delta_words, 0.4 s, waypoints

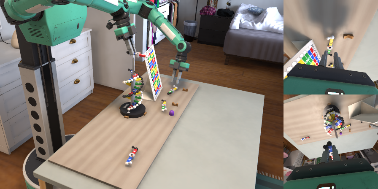R -31 415 1180, 33 93 -18, 47 0 89, 11. L 221 689 1452, -20 93 -29, 82 0 -57, 21. Base. Camera 770, 1 48 88, 100 -3 0

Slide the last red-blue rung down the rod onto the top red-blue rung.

R left 14 away 43 cw 13 close 11 L right 4 down 17 away 13 tipnear 1 cw 2 tipleft 1 B500500500
